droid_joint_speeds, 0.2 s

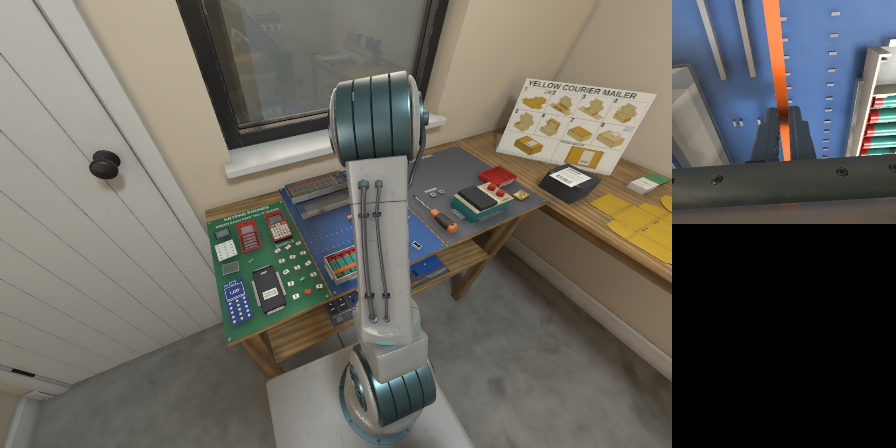R joints 2 24 -29 106 21 59 44, 491 -171 59, 0 14 -99, -100 -8 -1, 9. Torso joints 356. Base. Camera -2 121 585, 64 -25 -72, -37 -93 0

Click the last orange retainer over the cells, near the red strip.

[-0.31, -0.54, -0.04, 0.73, -0.20, -0.30, 0.25, 1.00, 0.000, 0.000, 0.000, 0.00]
